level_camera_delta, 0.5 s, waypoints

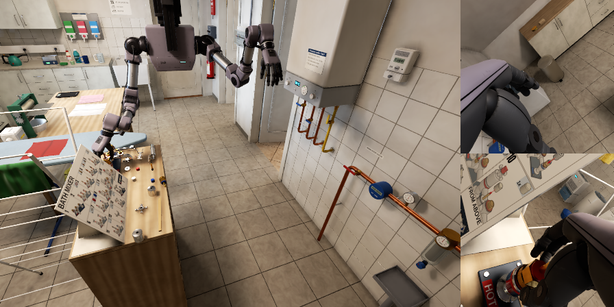R -667 729 972, 0 100 0, -48 0 -88, 43, tips 15 18 124, 23 76 125, 5 76 125, -11 40 66, -27 38 59. L 184 301 1088, 0 100 0, -25 0 97, 96, tips 15 12 123, 26 -105 124, 5 -106 125, -16 -106 122, -40 -102 103. Base. Camera 831, 1 57 82, 100 -3 0

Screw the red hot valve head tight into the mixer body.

R500499502500406499499t500499500i500499500m500500500r500500500l500500501 L500500500500500500500 B500500500
